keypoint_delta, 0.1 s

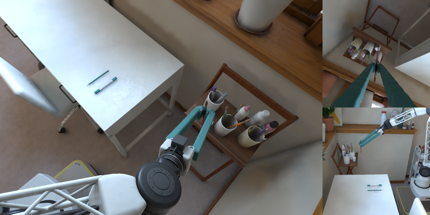R 192 628 266, 47 59 66, -88 22 42, 10. Camera 873, 4 91 42, 100 -5 0

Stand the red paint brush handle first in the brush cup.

R550500489510485503529475502
